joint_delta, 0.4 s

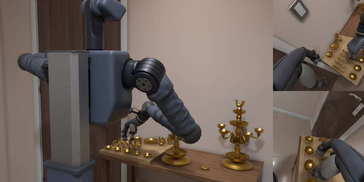R joints 36 22 -58 104 53 -64 3, 422 55 92, -17 14 -98, 48 87 4, 42, tips 15 17 124, 23 75 126, 6 75 125, -10 40 66, -22 39 60. L joints 111 71 -98 127 -95 62 -151, 460 220 343, 0 0 -100, -86 50 0, 47, tips 15 -16 124, 24 -78 126, 7 -77 125, -10 -40 66, -22 -39 59. Torso joints 726. Base. Camera -876 -654 529, 89 45 -12, 45 -89 0

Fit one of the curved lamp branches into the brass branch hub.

R587369464297579516321487t500506500i500493500m500493500r500500500l500500500 L500500500500501500500499i500500500m500500500r500500499l500500500 B500500500
